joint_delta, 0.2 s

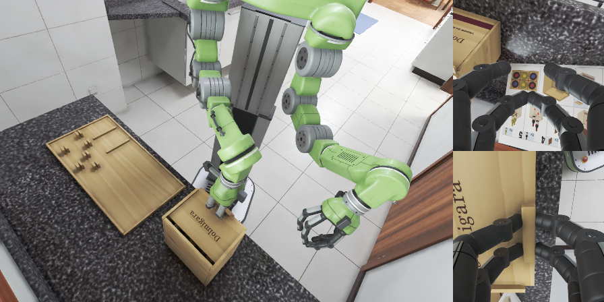R joints -31 32 62 18 123 144 -5, 560 84 226, 1 -1 -100, -93 36 -1, 7, tips 18 -11 146, 18 12 146, -18 12 146, -18 -11 146. L joints 29 4 68 57 145 153 3, 562 337 254, 36 -30 -88, 21 95 -24, 33, tips 18 23 147, 18 -26 147, -18 -5 147, -18 4 146. Torso joints 840. Base. Camera 890 113 874, -63 -11 -77, -34 93 15

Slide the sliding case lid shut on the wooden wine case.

R509522471503509484502493t500523487i501467480m501467481r501532480 L500499501500499501499501t500501500i500500500m500534477r500466476 B500500500
